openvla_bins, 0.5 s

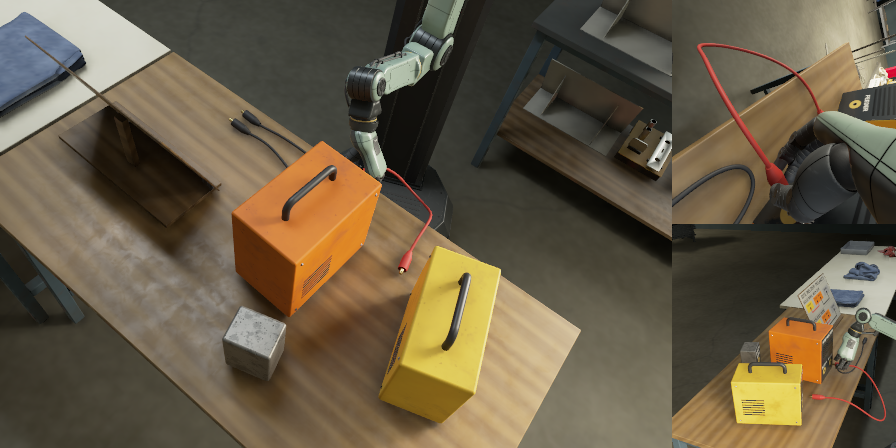R 24 -93 1336, -60 59 54, 73 68 6, 14, tips 21 44 147, 31 78 150, 9 75 149, -14 52 67. Base. Camera 1118, 12 -55 -83

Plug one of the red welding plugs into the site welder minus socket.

116 131 124 120 124 132 0 128 128 128 128 128 128 128 128 128 128 128 128 128 128 128
